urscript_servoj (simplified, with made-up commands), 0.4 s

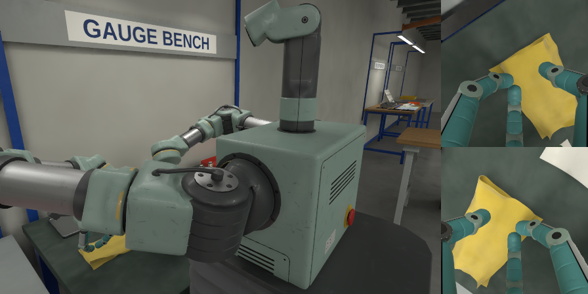R joints 95 15 -105 108 -135 92 71, 500 -14 925, 31 -1 -95, -95 3 -31, 25, tips 0 -41 147, 9 5 147, -9 5 146. L joints 104 41 -118 119 -130 75 59, 503 194 925, 31 -2 -95, 95 -3 31, 25, tips 0 41 147, 9 -5 147, -9 -5 146. Torso joints 373. Base. Camera -167 452 1372, 62 -74 -26, -77 -64 0
right: servoj([1.6656, 0.2595, -1.8410, 1.8764, -2.3618, 1.6016, 1.2419])
right: rq_move(210)
right: set_thumb([0.000, -0.041, 0.147])
right: set_index([0.009, 0.005, 0.147])
right: set_middle([-0.009, 0.005, 0.146])
left: servoj([1.8136, 0.7222, -2.0608, 2.0688, -2.2721, 1.3171, 1.0347])
left: rq_move(210)
left: set_thumb([0.000, 0.041, 0.147])
left: set_index([0.009, -0.005, 0.147])
left: set_middle([-0.009, -0.005, 0.146])
set_torso([0.373])
set_base([0.000, 0.000, 0.0000])

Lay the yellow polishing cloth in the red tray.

right: servoj([1.6560, 0.2529, -1.8264, 1.7791, -2.2775, 1.5876, 1.1407])
right: set_thumb([0.000, -0.042, 0.147])
right: set_index([0.008, 0.005, 0.147])
right: set_middle([-0.008, 0.005, 0.147])
left: servoj([1.8055, 0.6917, -2.0492, 1.9664, -2.1601, 1.3098, 0.9316])
left: rq_move(211)
left: set_thumb([0.000, 0.042, 0.147])
left: set_middle([-0.008, -0.005, 0.147])
set_base([0.000, 0.000, -0.0004])
